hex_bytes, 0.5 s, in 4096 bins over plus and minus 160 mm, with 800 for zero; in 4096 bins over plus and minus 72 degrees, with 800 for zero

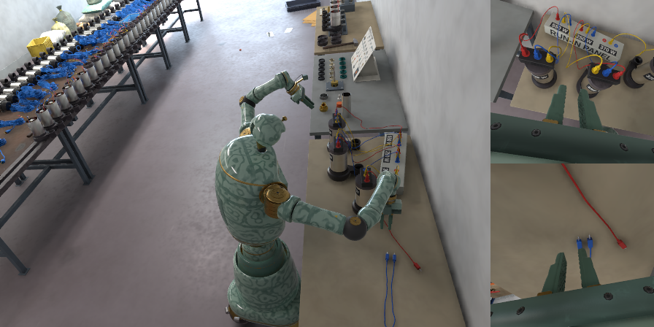R 391 1308 1126, -9 95 -31, 97 1 -26, 20. L 177 1041 1768, 64 77 -9, -14 -1 -99, 20. Base. Camera 1428, -10 61 79, 99 17 0

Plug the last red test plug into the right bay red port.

67FB32B1C6CB6295BCD1E800800800800800800D1E800800800
